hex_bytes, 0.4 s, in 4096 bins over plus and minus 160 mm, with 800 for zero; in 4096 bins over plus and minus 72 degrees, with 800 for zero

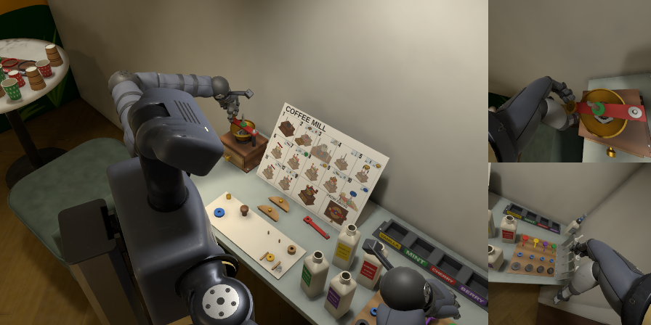R 336 799 385, 0 100 0, 91 0 41, 96, tips 15 -12 123, 21 106 124, 4 106 125, -13 107 122, -28 104 102. L -58 973 1262, 0 100 -1, -22 -1 -98, 28, tips 15 -26 124, 24 -68 126, 6 -69 125, -10 -40 64, -21 -39 59. Base. Camera 1939, -1 70 72, 100 1 0

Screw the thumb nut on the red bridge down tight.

80080080080080080000080080080080080080080080080080080080080080080080A7E37F880E80A305B5A800800800800800800800800800800800800800800800800800800
